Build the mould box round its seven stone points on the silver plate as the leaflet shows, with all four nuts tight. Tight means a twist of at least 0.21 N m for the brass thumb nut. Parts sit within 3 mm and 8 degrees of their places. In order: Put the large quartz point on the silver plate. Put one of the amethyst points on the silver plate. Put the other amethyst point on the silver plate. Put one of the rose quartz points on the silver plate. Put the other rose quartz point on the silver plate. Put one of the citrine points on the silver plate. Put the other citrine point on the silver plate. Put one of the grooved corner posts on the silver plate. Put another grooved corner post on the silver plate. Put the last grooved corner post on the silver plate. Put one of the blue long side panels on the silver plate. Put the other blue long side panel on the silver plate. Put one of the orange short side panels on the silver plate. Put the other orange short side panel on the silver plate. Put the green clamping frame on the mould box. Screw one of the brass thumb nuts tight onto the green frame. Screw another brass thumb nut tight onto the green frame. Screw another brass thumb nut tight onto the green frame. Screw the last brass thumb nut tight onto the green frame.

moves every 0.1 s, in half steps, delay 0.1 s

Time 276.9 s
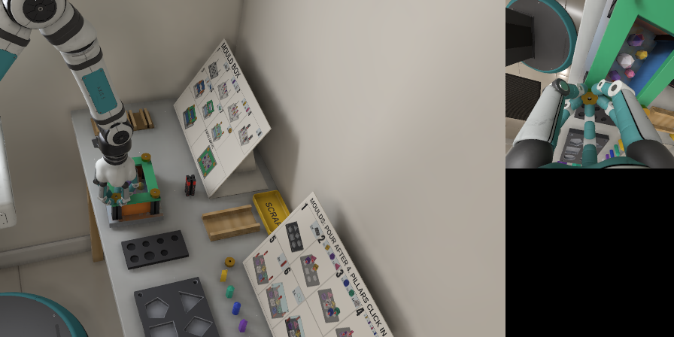C547 R458808500500600500593500464022t500481646i518495647m511515647r489515647l482494646e426650480

R498498499500608500500
R498498499500608500500
R498498499501604498500
R498498499501602498500
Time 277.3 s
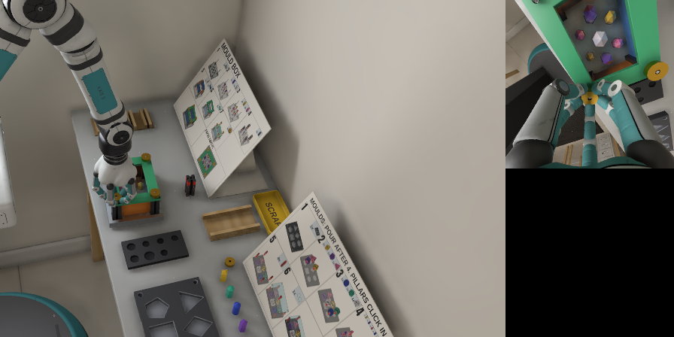C547 R458808500500600499538500408022t500481646i518494647m512515647r490515647l482494646e426650480

R498498499502602501500
R498498499502602501500
R498498499500602500500
R498498499500600500500
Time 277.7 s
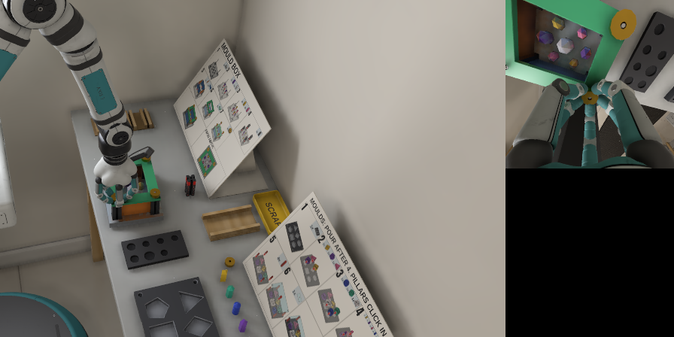C547 R458808500500600500463500407022t500481646i518494647m512515647r490515647l482494646e426650480

R498498499500574500500
R498498499500534500500
hold
hold
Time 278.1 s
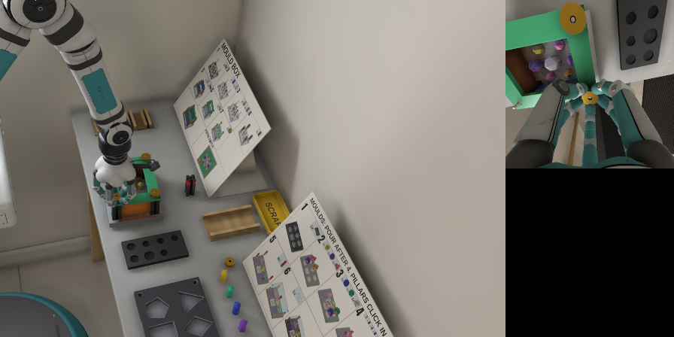C547 R458808500500600500427500431022t500481646i518494647m512515647r490515647l482494646e426650481

Rt500507497i490504495m492491495r506490495l509503496
R498498499500496500500t500502499i497501499m498497499r502497499l503501499
R499498497500488500500t500499500i501500500m501500500r500501500l499500500
R499498497503476499500
R499500497503444499500t500499499m501500499r500501499l499500499
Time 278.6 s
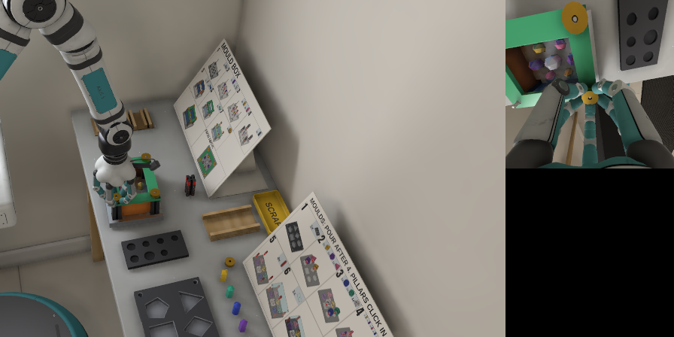C547 R458808500500600499432500427024t500479647i520494647m513516648r489516648l481493647e425650480

R499500497500412500500i500499499m500501499r500501499
R498498499500398500500t500497500i502498500m502503500r498503500l497499500
R498498499500398500500t500495500i505497499m503505499r496506499l495499500
R499498497500398500500i504498499m502504499r496505499
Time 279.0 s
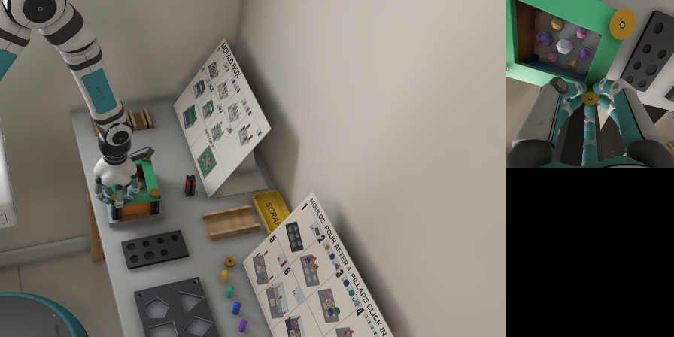C547 R458808500500600500490500401029t500478646i521493647m514518648r488518647l479493646e425650481

R499498497500396500500t500498500r497503499
R499498497500396500500i501500500m500501500r499500500
R499498497500396500500
R499498497502396501500
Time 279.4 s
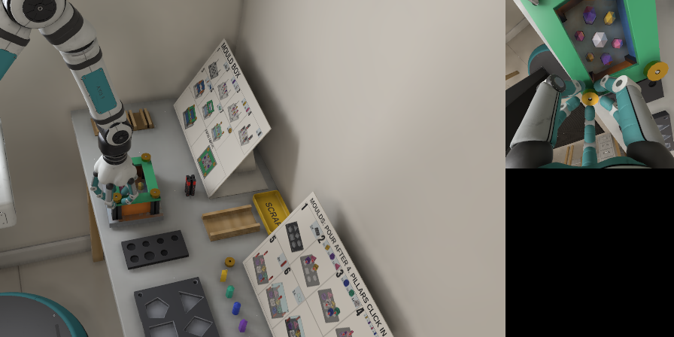C547 R458808500500600500555500416036t500474646i524492646m516521646r485521646l476492646e425650481

R499498497502398501500
R499498497500398500500
R499498497500396500500
R499500497500396500500
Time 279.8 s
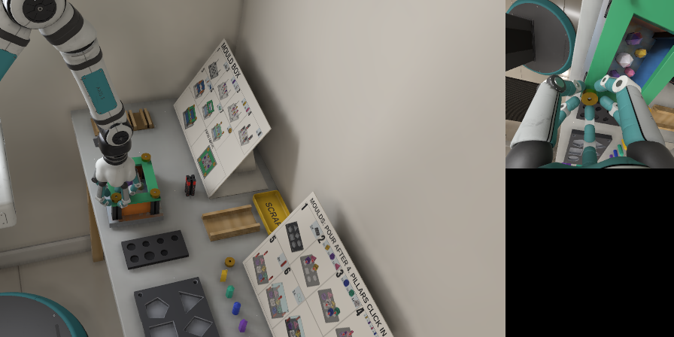C547 R458808500500600500598500479036t500475646i525492646m516521647r485521646l476492646e426650480

R499500497500396500500
R499498497500396500500
R499498497500398500500
R497498496500398500500
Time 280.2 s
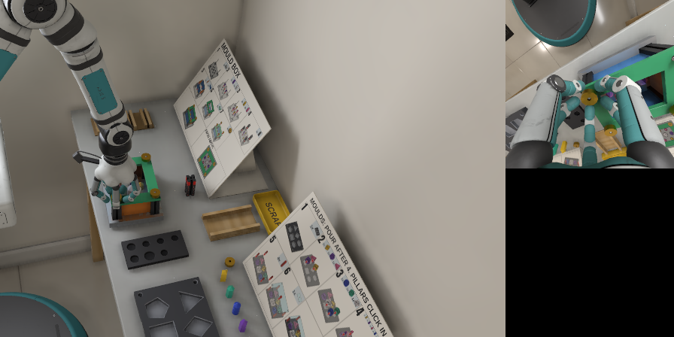C547 R458808500500600500584500554036t500475646i525492646m516521647r485521646l476492646e426650480

R498498499500396500500
R498498499500396500500
R499498497500398500500
R499498497500398500500
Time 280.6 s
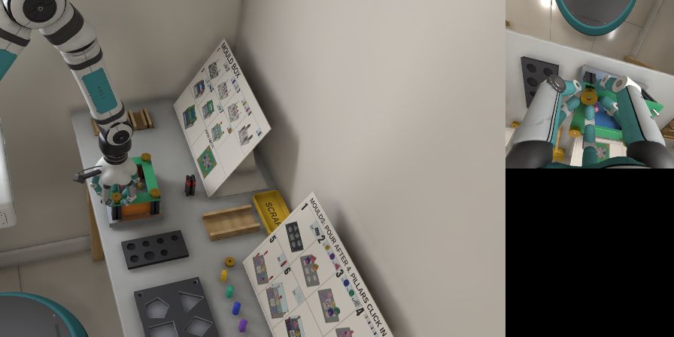C547 R458808500500600500522500598036t500475646i525492646m516521647r485521646l476492646e426650481

R499498497500396500500
R499498497500396500500
R497498496502396501500
R497498496502396501500
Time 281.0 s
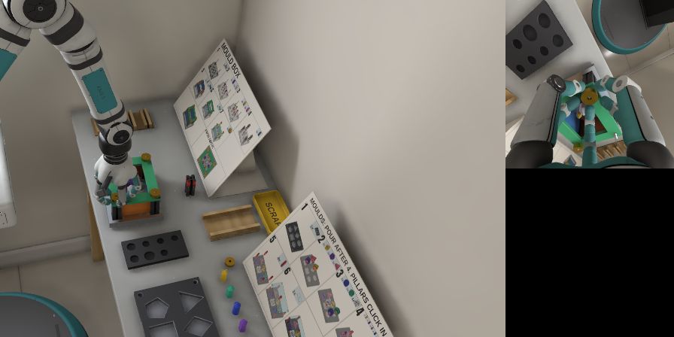C547 R458808500500600499447500585036t500475646i525492646m516521647r485521646l476492646e426650481

R499498497501398498500
R499498497501398498500
R499498497500396500500
R499500497500396500500
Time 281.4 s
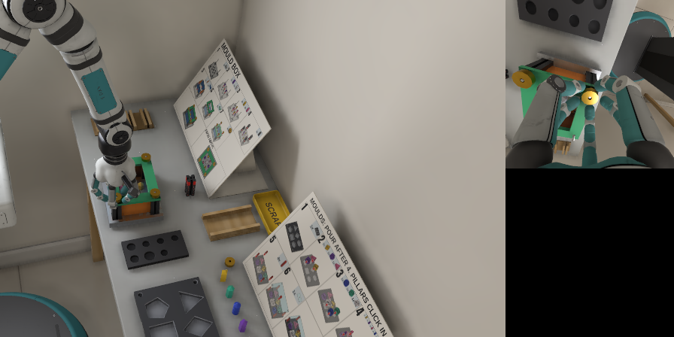C547 R458808500500600500401500514036t500475646i525492646m516521647r485521646l476492646e426650480

R499500497500424500500
R497498496500466500500
hold
hold
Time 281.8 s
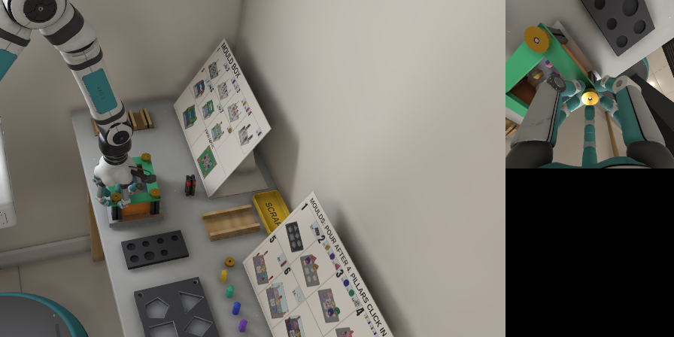C547 R458808500500600500405500470036t500475646i525492646m516521647r485521646l476492646e426650481

hold
Rt500503500i497501500m497497500r502498500l503501500
R499498497500502500500t500504500i496502500m497496500r503497500l504501500
R499498497500504500500t500504500i496502500m497496500r503497500
R498498499500508500500t500504500i495502500m497496500r503496500l504501500
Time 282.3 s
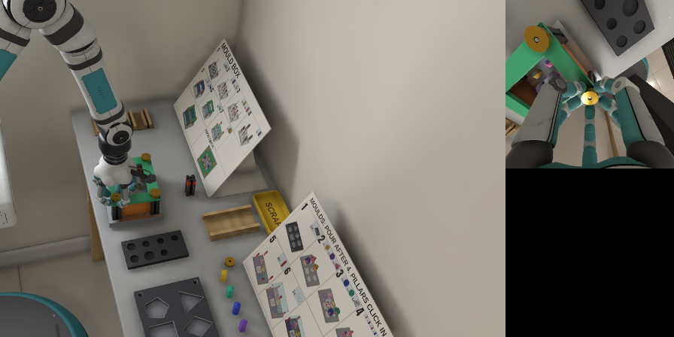C547 R458808500500600500404500471029t500478646i522493647m513518647r487518646l479493646e426650480

R498498499500522500500t500504500i495501500m497496500r502496500l504501500
R499498497501540498500t500504500i499500500m497496500r502496500l504501500
R499500497501568498500t500499500m499500499r503496500l504501500
R499500497500590500500t500502499i496502498m497497498r502498499l503501499
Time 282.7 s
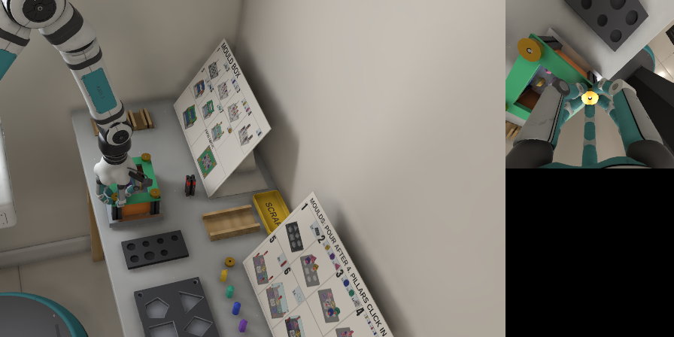C547 R458808500501600500400500494024t500480647i520493647m512516648r489516647l481494647e425650480

R499500497502602501500t500506497i490503496m493492495r504494496l508502496
R499500497500606500500t500510495i485505493m490488493r507490493l512503493
R499500497500606500500t500510495i485505492m489488492r507489492l513504492
R499498497500606500500m490488492
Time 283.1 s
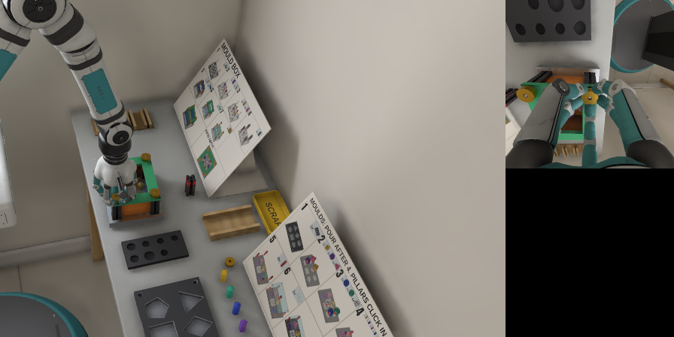C547 R458808500500600500424500564022t500481646i519494647m512515647r489514646l482494646e426650481

R497498496500606500500i486504493
R497498496500606500500l513503493
R497498496500608500500i487504493
R498498499500608500500
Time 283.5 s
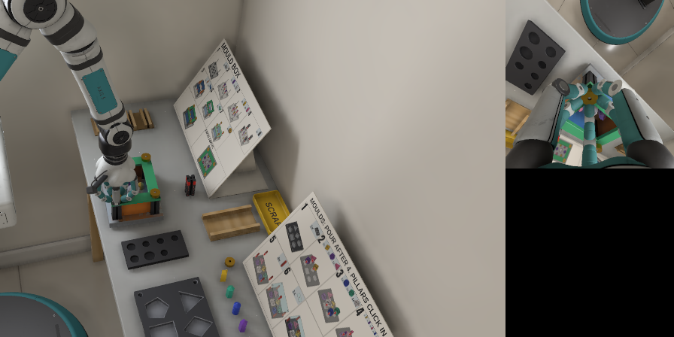C547 R458808500500600500503500600021t500481646i518494646m511515647r489514646l481494646e426650481

R498498499500606500500
R497498496500606500500m491489493r509491494l514503493
R497498496500608500500
R496498498501608498500
